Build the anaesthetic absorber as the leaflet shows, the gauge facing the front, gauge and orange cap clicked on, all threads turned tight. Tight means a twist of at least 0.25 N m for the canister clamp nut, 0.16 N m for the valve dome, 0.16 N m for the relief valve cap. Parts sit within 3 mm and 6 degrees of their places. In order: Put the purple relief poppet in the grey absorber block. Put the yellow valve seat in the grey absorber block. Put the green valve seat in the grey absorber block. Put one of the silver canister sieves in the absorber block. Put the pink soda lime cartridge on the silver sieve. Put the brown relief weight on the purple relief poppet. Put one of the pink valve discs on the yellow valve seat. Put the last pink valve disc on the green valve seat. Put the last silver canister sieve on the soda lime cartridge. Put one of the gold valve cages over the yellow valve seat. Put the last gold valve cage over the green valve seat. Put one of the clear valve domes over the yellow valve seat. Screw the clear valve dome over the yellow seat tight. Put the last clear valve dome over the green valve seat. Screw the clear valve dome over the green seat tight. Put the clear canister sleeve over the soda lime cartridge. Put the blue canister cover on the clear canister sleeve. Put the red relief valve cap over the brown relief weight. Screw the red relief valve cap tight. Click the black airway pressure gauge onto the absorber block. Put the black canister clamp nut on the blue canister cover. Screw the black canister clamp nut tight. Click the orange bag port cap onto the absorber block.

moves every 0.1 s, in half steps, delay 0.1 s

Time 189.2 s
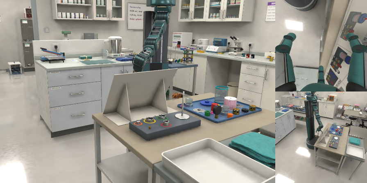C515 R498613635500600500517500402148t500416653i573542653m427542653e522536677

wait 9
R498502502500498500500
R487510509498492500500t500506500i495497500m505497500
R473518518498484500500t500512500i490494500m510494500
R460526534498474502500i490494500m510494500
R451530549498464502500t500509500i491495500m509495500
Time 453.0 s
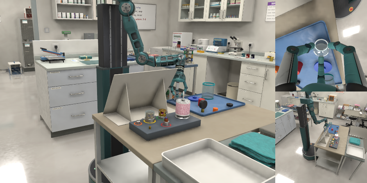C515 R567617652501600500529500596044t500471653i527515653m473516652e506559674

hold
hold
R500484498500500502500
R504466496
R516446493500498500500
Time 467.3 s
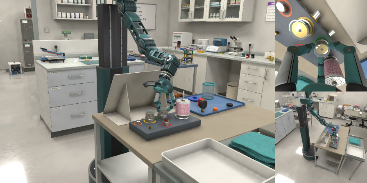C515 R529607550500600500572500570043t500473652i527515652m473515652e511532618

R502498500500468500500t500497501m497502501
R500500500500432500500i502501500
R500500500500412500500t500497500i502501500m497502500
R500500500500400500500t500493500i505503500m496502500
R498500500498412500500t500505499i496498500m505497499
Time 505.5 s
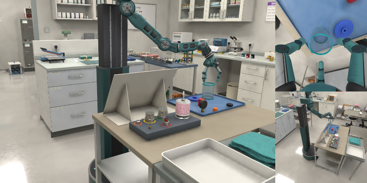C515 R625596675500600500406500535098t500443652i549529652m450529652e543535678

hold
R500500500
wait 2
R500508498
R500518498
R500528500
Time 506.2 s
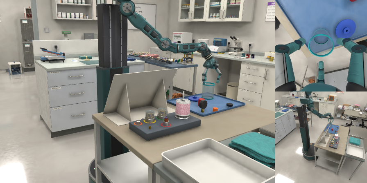C515 R626598675500600500406500535098t500443652i549529652m450529652e543535679

R500534500t500504500i497499500m503498500
R498528500500498500500t500509500i493496500m508495500
R500518500t500512500i489494500m511494500
R500510500t500512500i490494500m511494500
Rt500501500i499499500m501499500
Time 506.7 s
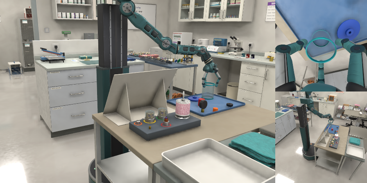C515 R625605675500600500406500535084t500450652i544525652m456525652e545533679

Rt500502500i495497500m505497500
Rt500506499i491495499m510494499
Rt500508498i489494498m512493498
hold
Rt500508499
Rm510494499
R500498500
R500488500
R498476498
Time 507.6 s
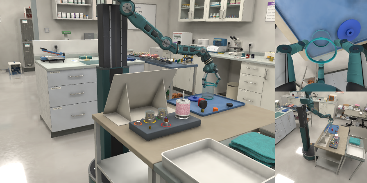C515 R626606675500600500406500535080t500452652i542524652m458524652e545533679

R491462485500504500500
R480456467500508500500
R467456444502512500500
R456460425500516500500
R451462413500520500500
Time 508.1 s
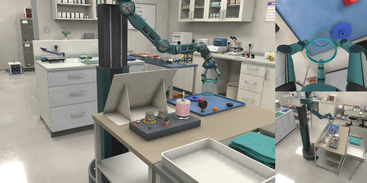C515 R622596669500600500408500539080t500452652i542524652m458524652e539539676

R449464409500520502500
R449464409500520502500
R447464411500520502500
R447462411500520500500
R447462409500520500500
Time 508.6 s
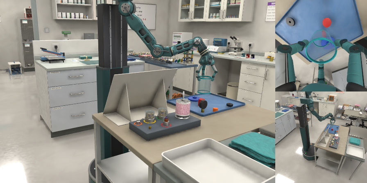C515 R608587645500600501417500556080t500452652i542524652m458524652e531546666

R449462409500520500500
R447464411498520502500
R447464411498520502500
R447464409500520502500
R449462409500520500500
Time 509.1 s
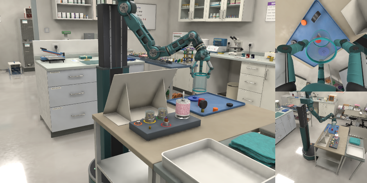C515 R594577621500600500429500570080t500452652i542524652m458524652e526547656

R447462409500520500500
R447462411500520500500
R449462411500520502500
R449462411498520502500
R449462409498520502500
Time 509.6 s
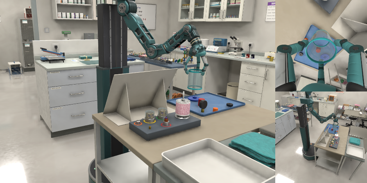C515 R580567597500600501443499582080t500452652i542524652m458524652e524543644

R447464411500520500500
R447462409500520500500
R447464411500518500500
R451464415498518500500
R454468423498518500500
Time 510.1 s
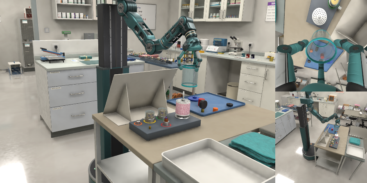C515 R566557572500600501459499591080t500452652i542524652m458524652e522535629

R460474432498516500500
R469490446500512500500
R478508463500508500500
R489534481
R496556494
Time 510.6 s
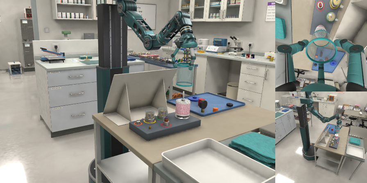C515 R556553556500600501471499596080t500452652i542524652m458524652e519528619

R500568500
R500570502
R500558502
R500542500
R500522500
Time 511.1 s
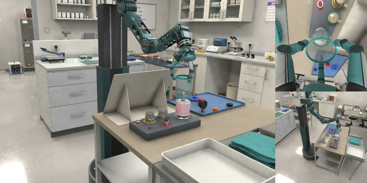C515 R556568555500600501471499596080t500452652i542524652m458524652e516534623

hold
hold
hold
R502504500
R502512500
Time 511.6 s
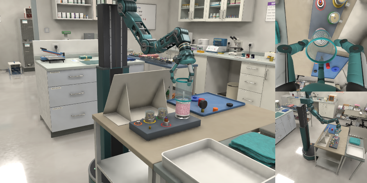C515 R556572555500600500471500596080t500452652i542524652m458524652e515535623

R500522502
R500528502
R500538500
R500546500
R500554500500502500500
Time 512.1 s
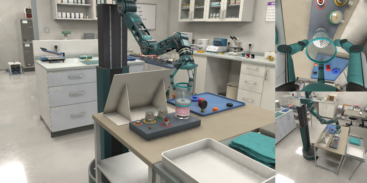C515 R556580555500600501471500596080t500452652i542524652m458524652e515536625

R500558500
R500554500
R500544500
R500532502
R498522502
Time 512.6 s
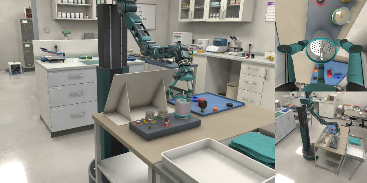C515 R556594555500600501472500596080t500452652i542524652m458524652e514538626

R500512500
R500506500t500505499i492496499m508495498
R500502500t500502500i497499500m503498500
Rt500499500i501500500m499500500
Rt500499500i501501500m499501500
Rt500498500i502501500m498501500
Rt500498500i502501500m498501500
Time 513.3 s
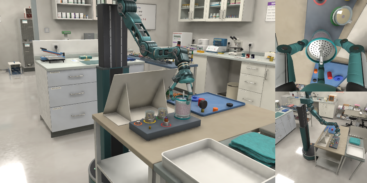C515 R556597555500600500472500596085t500450652i544525652m456525652e514538626

Rt500494500i505503500m495503500
Ri504502500m496502500
hold
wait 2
R500494500
R500480500
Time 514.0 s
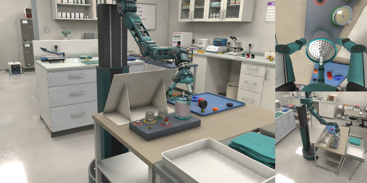C515 R556597555500600500472500596094t500445652i548528652m452528652e514538626

R500460500
R500440500
R502430500t500497500i503502500m497502500
R504436502500500502500t500495500i504502500m496503500
R509452511i504502500
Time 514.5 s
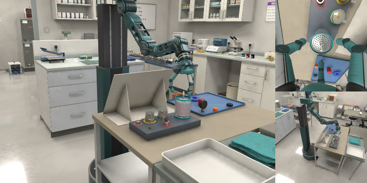C515 R556583555501600500472500596097t500443652i549528652m451528652e514538626

R523476523
R540498538
R555516557
R564526572
R565534580
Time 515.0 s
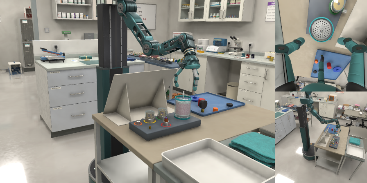C515 R566581565500600500472500596103t500440652i552530652m448530652e518538629

R565534584
R561534588
R559534592
R555534593500502500500
R549534595
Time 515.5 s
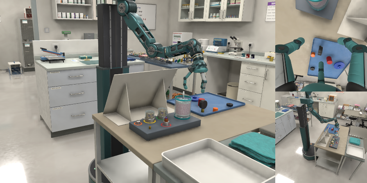C515 R583590588500600500472500596103t500440652i552530652m448530652e524542642

R544534597
R540534601
R538534600
R534534602
R528534604
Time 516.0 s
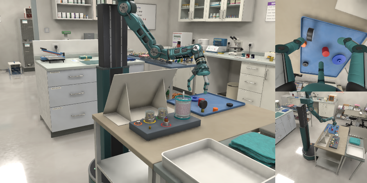C515 R594599615500600500473500596103t500440652i552530652m448530652e528545655

R522534605500502498500
R518532605
R512534605
R508532605502500500500
R504532598
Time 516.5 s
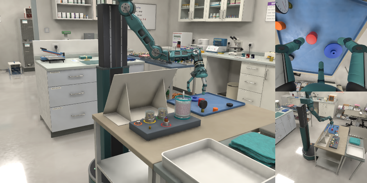C515 R599608643500600499473501596103t500440652i552530652m448530652e529547668

R501532586
R498534570
R497534544
R499528522500502500500
R500516506
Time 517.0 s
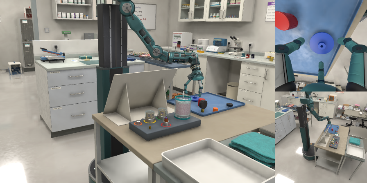C515 R599617661500600500474500596103t500440652i552530652m448530652e529547677

hold
hold
hold
R498506500
R500512500
R500520498
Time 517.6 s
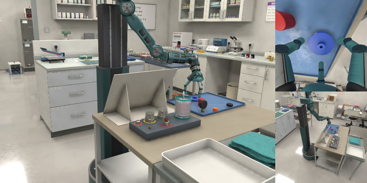C515 R599618661500600500474500597103t500440652i552530652m448530652e530547677

R500524498
R498526500
R500522500t500505500i497498500m503498500
R500516500t500510500i493496500m507496500
R500512500t500513500i489494500m511494500
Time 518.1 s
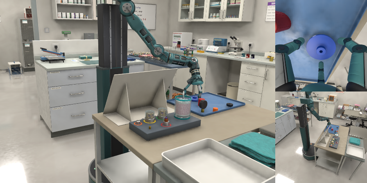C515 R599624661500600500474500597102t500440652i552530652m448530652e532546677

Ri489494500m511494500
Rt500504500i496497500m504497500
Rt500501500
Rt500506499i492495499m508495499
Rt500511499i486492498m514492498
Rt500512499i485491498m515491498
R500500500
hold
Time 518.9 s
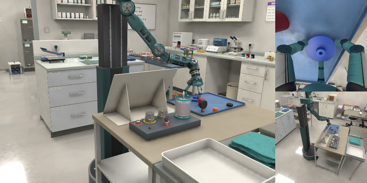C515 R599626661500600500474501597082t500451653i543525652m457525652e532545677

R500498500t500511498
R500482498
R500464492502500500500
R501444476
R502432458
R502430434
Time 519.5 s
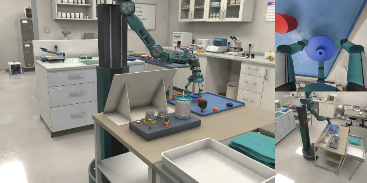C515 R599619659500600500474500597082t500451652i543525652m457525652e530547676

R501434414
R498444402500498502500
R494452397
R488458395
R482464395
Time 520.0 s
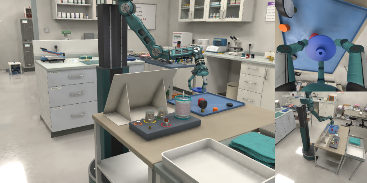C515 R598602634499600501473499596082t500451652i543525652m457525652e529547666

R476464394
R472466396
R468466398
R464466398498498500500i487491498m513491498
R458466399i487491498m513491498
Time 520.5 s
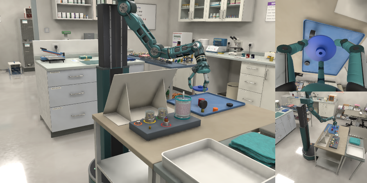C515 R591593606499600501473499596082t500451652i543525652m457525652e528544653

R454466403i487491498m513491498
R449466405i487491498m513491498
R447466407i487491498m513491498
R441466408i487490498m513491498
R437468412i487490498m513491498
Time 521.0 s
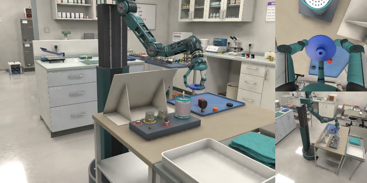C515 R578584580500600500473500596082t500451652i543525652m457525652e525541640

R435470416i487490498m513491498
R433474420500498500500i487490498m513490498
R436482430i487490498m513490498
R445492443i487490498m513490498
R460506460i487490498m513490498
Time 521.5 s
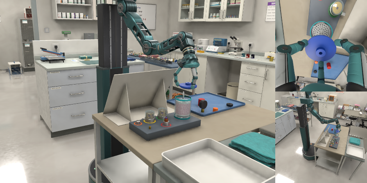C515 R561578560500600500472500596082t500451652i543525652m457525652e518537628

R475514477i487490498m513490498
R490514491i487490498m513490498
R498506498i487490498m513490498
R500500500i487490498m513490498
Ri487490498m513490498
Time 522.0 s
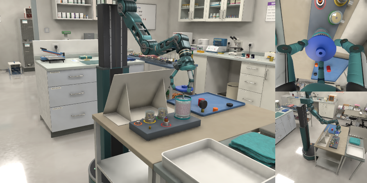C515 R556580555499600500472500596082t500451652i543525652m457525652e515536625

Ri487490498m513490498
Ri487490498m513490498
Ri487490498m513490498
R500500502i487490498m513490498
R500502504i487490498m513490498
Ri487489498m513490498
R500504500i487489498m513490498
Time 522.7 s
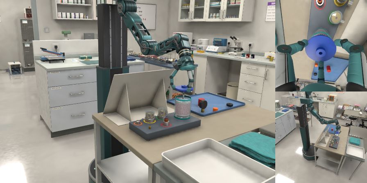C515 R556580555499600500472500596082t500451652i543525652m457525652e515537625

R498508500i487489498m513490498
R498510500i488489498m513490498
R500508500i488489498m512489498
R500504500i488489498m512489498
Ri488489498m512489498
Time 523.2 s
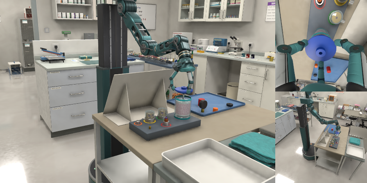C515 R556582555499600500472500596082t500451652i543525652m457525652e514537625

R500500500i488489498m512489498
Ri488489498m512489498
Ri488489498m512489498
R500502500i488489498m512489498
R500510500i488489498m512489498
R500520502i488489498m512489498
R500528502i488489498m512489498
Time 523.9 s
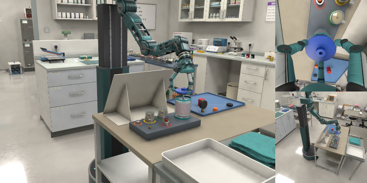C515 R556584555500600500472500596082t500451652i543525652m457525652e514537625

R500530500i488489498m512489498
R500528500i488489498m512489498
R500520500i488489498m512489498
R500512500i488489498m512489498
R500506500i488489498m512489498
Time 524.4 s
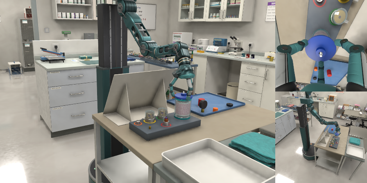C515 R556591555499600500472500596082t500451652i543525652m457525652e514538626

Ri488489498m512489498
Ri488489498m512489498
Ri488489498m512489498
Ri488489498m512489498
Rt500506499i494494499m506494499
Rt500499500i500500501m500500501
Ri501500500m499500500
Rt500499500i501501500m499501500
Rt500498500i501501500m498501500
Rt500497500i502501500m498501500
Rt500492500i506504500m494504500
hold
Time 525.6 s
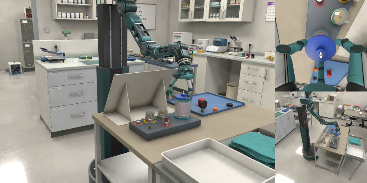C515 R556591555500600500472500596088t500448652i546526653m455526653e514538626

Ri504502500
hold
R500490500
R500474500
R500456500
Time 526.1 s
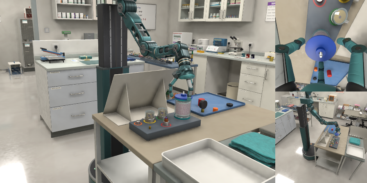C515 R556591555499600500472500596100t500441652i551529653m449529653e514538626

R500444500
R504446506
R509460517
R520482533502498500500t500507500i496498500m504497500
R533508552t500512500i491495500m509495500
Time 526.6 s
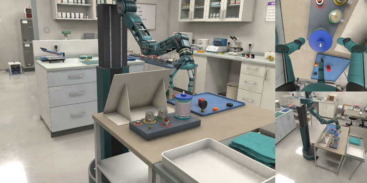C515 R557579557500600500472500596100t500441652i551529653m449529653e515537626

R544526571500498500500t500513500i490494500m510494500
R549534583500496500500t500511500i490494500m510494500
R553538589t500511500i490494500m510494500
R555540589500498500500t500511500i489494500m511494500
R555540589500496500500t500501500i498499500m502499500
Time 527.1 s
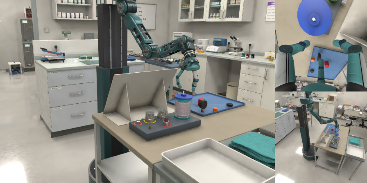C515 R568584575500600500469500595071t500457652i539522653m461522653e518544637

R555540589t500505499i493496498m507496498
R557540591t500503500i496498500m504498500
R557540591500496500500i495497499m505497499
R555538591t500507499i491495498m508495498
R555538589500496500500t500501500i499499500m501499500
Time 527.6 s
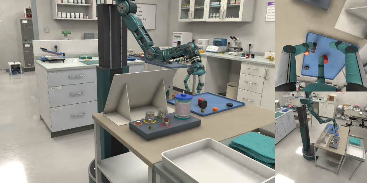C515 R583595599500600500467500594053t500465652i530517652m470517652e522547650

R555538589i501501501m499501501
R555538587502496498500t500497501
R549538581
R542538571
R531536552500498500500
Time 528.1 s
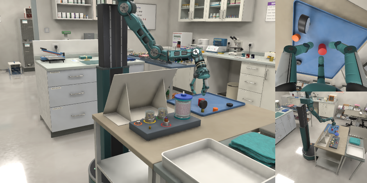C515 R597606623500600500464500593051t500466652i529517653m471517652e528546660

R518534529
R507526512
hold
R500502500
hold
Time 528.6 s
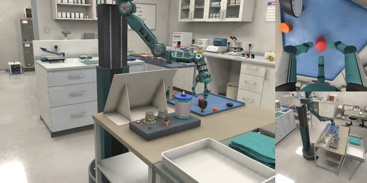C515 R602613631500600500463500593051t500466653i529517653m470517653e533543663

hold
R500508500
R500516500
R500522500
R500526500t500503500i497498500m503499500
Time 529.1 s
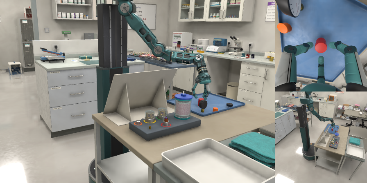C515 R602615631500600500463500593051t500466653i529517653m470517653e533543663

R500522500t500509500i492496500m507496500
R500514500t500512500i489494500m511494500
R500508500t500506500i495497500m505497500
Rt500505498i493496497m507496497
Rt500509496i487492494m513493494
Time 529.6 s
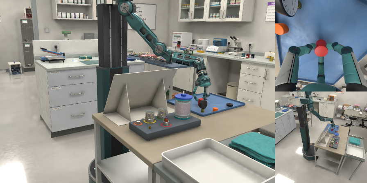C515 R602619631500600500463500593036t500474653i523513653m477513653e535542662

Rt500515493i480489490m519489490
hold
hold
R500484498
R498466496
R496444492
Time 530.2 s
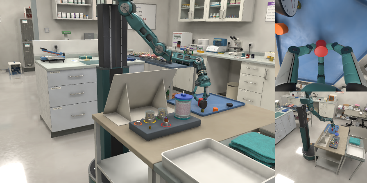C515 R602618631500600500463500593033t500475652i521512652m478513652e534542662

R495428488500498500500
R489414477500496500500
R486404467500494500500
R482402459500494500500
R479404453500492500500
